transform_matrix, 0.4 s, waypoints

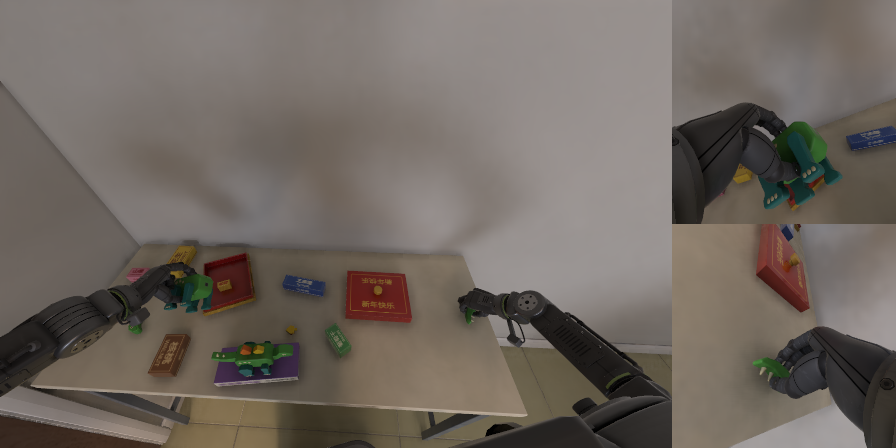R 391 -492 29, 16 -19 -97, 76 66 0, 13, tips 13 26 104, 21 51 105, 5 53 105, -8 33 50, -18 33 46. L 509 251 243, 22 -42 -88, -95 11 -29, 43, tips 13 -11 105, 19 -67 105, 5 -67 105, -7 -25 63, -16 -28 66. Base. Camera 133 -18 745, 70 -15 -70, -21 -98 0
right matrix: -0.636 0.756 0.157 0.391 0.732 0.655 -0.188 -0.492 -0.245 -0.004 -0.969 0.029; gripper: 0.013; thumb: 0.013 0.026 0.104; index: 0.021 0.051 0.105; middle: 0.005 0.053 0.105; ring: -0.008 0.033 0.050; little: -0.018 0.033 0.046
left matrix: -0.223 -0.950 0.220 0.509 -0.902 0.115 -0.417 0.251 0.371 -0.292 -0.882 0.243; gripper: 0.043; thumb: 0.013 -0.011 0.105; index: 0.019 -0.067 0.105; middle: 0.005 -0.067 0.105; ring: -0.007 -0.025 0.063; little: -0.016 -0.028 0.066
base: 0.000 0.000 0.000

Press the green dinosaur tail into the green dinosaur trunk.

right matrix: -0.684 0.707 0.177 0.384 0.706 0.704 -0.081 -0.457 -0.182 0.070 -0.981 0.089; gripper: 0.000; thumb: 0.014 0.043 0.099; index: 0.019 0.044 0.103; middle: 0.005 0.045 0.102; ring: -0.008 0.034 0.049; little: -0.018 0.033 0.045
left matrix: -0.124 -0.987 0.101 0.499 -0.860 0.056 -0.507 0.229 0.495 -0.149 -0.856 0.247; gripper: 0.028; thumb: 0.017 -0.054 0.089; index: 0.018 -0.045 0.100; middle: 0.005 -0.045 0.098; little: -0.015 -0.028 0.066
